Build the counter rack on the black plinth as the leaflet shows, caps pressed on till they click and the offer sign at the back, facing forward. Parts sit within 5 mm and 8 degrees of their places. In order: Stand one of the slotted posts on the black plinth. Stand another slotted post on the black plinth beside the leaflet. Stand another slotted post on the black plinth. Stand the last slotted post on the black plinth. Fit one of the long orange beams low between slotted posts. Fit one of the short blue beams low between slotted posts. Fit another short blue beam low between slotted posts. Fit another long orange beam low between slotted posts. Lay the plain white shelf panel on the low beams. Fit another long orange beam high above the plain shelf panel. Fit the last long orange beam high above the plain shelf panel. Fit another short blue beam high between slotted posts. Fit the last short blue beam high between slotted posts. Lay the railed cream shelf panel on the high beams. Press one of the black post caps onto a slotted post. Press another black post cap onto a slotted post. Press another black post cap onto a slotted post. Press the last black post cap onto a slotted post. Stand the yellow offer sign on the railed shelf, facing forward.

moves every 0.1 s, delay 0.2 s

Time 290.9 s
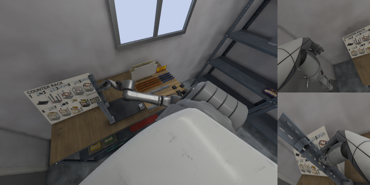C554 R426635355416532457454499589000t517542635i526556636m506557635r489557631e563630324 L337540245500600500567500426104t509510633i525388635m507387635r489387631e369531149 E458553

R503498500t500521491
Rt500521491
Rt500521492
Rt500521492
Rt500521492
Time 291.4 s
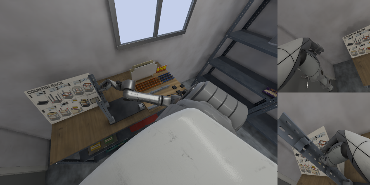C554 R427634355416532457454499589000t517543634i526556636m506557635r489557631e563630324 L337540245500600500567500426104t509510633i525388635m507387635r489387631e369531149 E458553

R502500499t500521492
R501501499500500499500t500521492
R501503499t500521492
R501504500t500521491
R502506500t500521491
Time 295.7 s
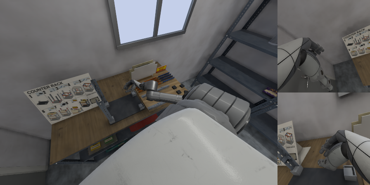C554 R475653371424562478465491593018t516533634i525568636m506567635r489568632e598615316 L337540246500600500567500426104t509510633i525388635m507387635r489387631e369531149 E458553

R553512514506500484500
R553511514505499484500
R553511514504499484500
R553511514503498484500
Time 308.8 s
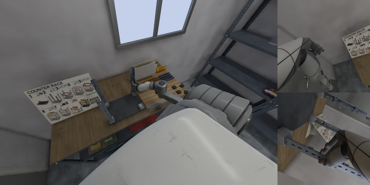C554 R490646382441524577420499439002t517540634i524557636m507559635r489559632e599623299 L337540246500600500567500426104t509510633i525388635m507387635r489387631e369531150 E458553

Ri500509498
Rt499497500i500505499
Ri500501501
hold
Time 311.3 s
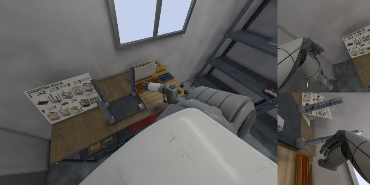C554 R517654378474569567407464501018t516533634i524567636m507568635r489568632e617608291 L337540246500600500567500426104t509510633i525388635m507387635r489387631e368531150 E458553

R515505503485512503500
R515505503485512503500
R516505503485512504500
R516506502485512504500
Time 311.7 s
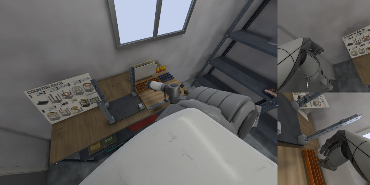C554 R523657379480580556410462521018t516533634i524567636m507568635r489568632e620601295 L337540246500600500567500426104t509510633i525388635m507387635r489387631e368531150 E458553

R516506502485512503500
R515506503485512503500
R516506503485512503500
R517506503485511503500
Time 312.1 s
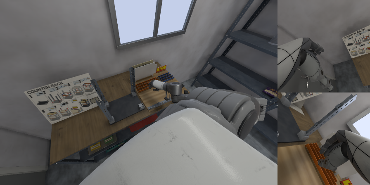C554 R530660380484591539418466546018t516533634i524567636m507568635r489568632e623595299 L337540246500600500567500426104t509510633i525388635m507387635r489387631e368531150 E458553

R517506503485511503500
R517507503485512503500
R518507502485512503500
R519507502486512503500
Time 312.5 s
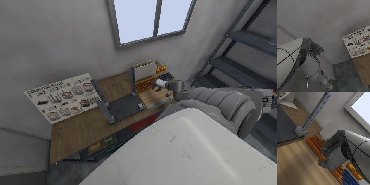C554 R536663380484596523427473563018t516533634i524567636m507568635r489568632e625587304 L337540246500600500567500426104t509510633i525388635m507387635r489387631e368531150 E458553

R520508502486512503500
R520509502485511504500
R521510502486510503500
R518509502488509503500
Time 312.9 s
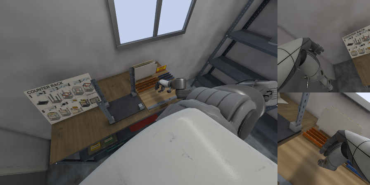C554 R544667381481598503442487581018t516533634i524567636m507568635r489568632e626580309 L337540246500600500567500426104t509510633i525388635m507387635r489387631e368531150 E458553

R515509501491508502500
R509505500494505501500
R505502499
hold
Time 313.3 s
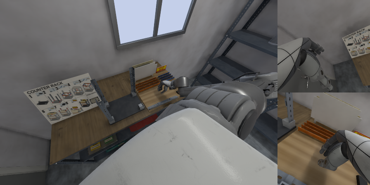C554 R550671381477597490452497588018t516533634i524567636m507568635r489568632e626574313 L337540246500600500567500426104t509510633i525388635m507387635r489387631e368531150 E458553

hold
hold
hold
R503496490
R507493480500501500500
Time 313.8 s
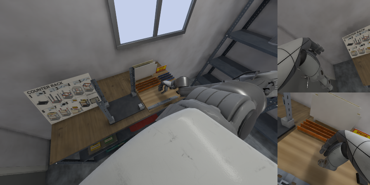C554 R551672381477597488454500589018t516533634i524567636m507568635r489568632e625573314 L337540246500600500567500426104t509510633i525388635m507387635r489387631e368531150 E458553

R511493471500502500500
R512494466500502500500e513496471
R512498465500502500500
R512503466
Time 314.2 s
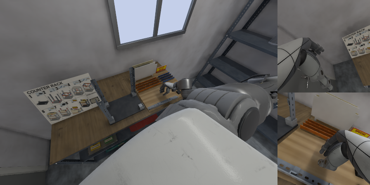C554 R554670373477597489455500589018t516533634i524567636m507568635r489568632e629572308 L337540246500600500567500426104t509510633i525388635m507387635r489387631e368531149 E458553

R510507470499501500500
R508507477500501500500
R505504486
hold
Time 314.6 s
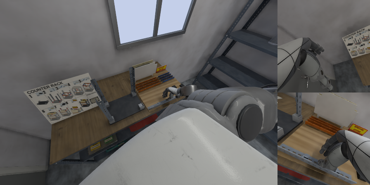C554 R558671361477597489457500590018t516533634i524567636m507568635r489568632e633572295 L337539246500600500567500426104t509510633i525388635m507387635r489387631e368531150 E458553

hold
hold
hold
hold
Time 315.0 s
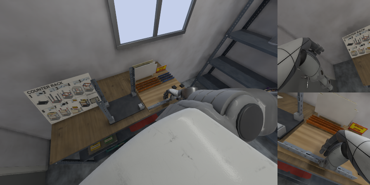C554 R559671358477597489458500591018t516533634i524567636m507568635r489568632e634574291 L336540246500600500567500426104t509510633i525388635m507387635r489387631e368532150 E458553

R500507499500500501500
R500515499
R501521499
R501520500
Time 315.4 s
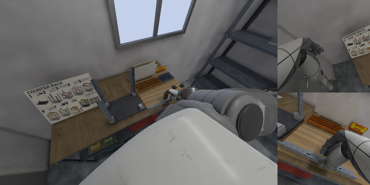C554 R559673358476597489458500591018t516533634i524567636m507568635r489568632e634574291 L337539246500600500567500426104t509510633i525388635m507387635r489387631e368531150 E458553

R501518499
R500513500
R501508499
hold
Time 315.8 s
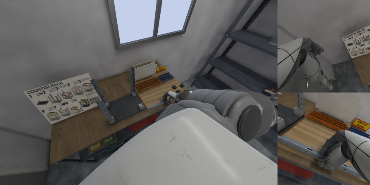C554 R559681358476596489457500590018t516533634i524567636m507568635r489568632e631582290 L336539246500600500567500426104t509510633i525388635m507387635r489387631e368531150 E458553

hold
Rt500502500i500498500m500498500r500498500
Rt501505500i500495500m500495500r500495500
Ri500495500m500495500r500495500
Rt501504500i500494500m500495500r500495500
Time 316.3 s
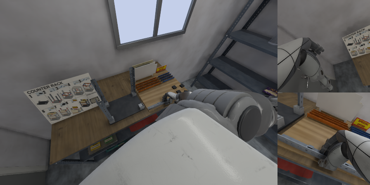C554 R559683359476597490457499590017t516534634i524567636m507567635r489568631e631584290 L337540246500600500567500426104t509510633i525388635m507387635r489387631e368531150 E458553

Rt501504500i500494500m500495500r500495500
Ri500494500m500495500r500495500
Rt501504500i500495499m500494499r500495500
Rt501504500i500499499m500499499r500496500
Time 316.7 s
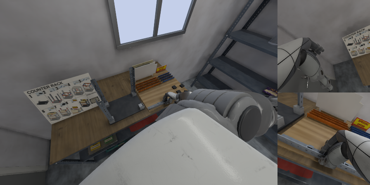C554 R559683358476597489457499591006t517539634i525561636m507561636r489562631e631583290 L337539246500600500567500426104t509510633i525388635m507387635r489387631e368531150 E458553

Rt500503499i500496499m500499499r500495500
Rt501511496i499492498m500497499r500499499
Rt502518493i498488496m499494498r500497499
Rt502520492i497488495
